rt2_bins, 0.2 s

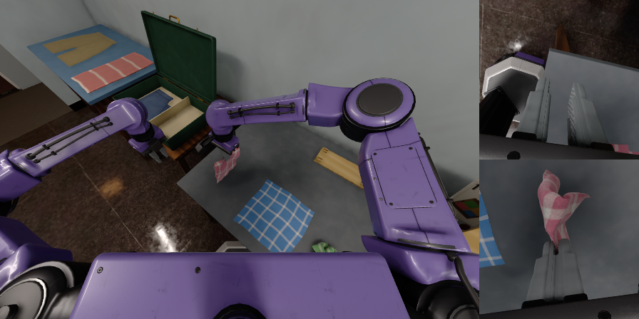R 471 53 187, -1 0 -100, 60 80 0, 3. L 463 301 200, 0 0 -100, 81 -59 0, 22. Base. Head 0 57. Camera 125 0 709, 54 0 -84, 0 -100 0

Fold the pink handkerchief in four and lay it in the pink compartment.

0 128 128 128 128 128 128 244 128 128 128 128 128 128 195 104 128 130 128 128
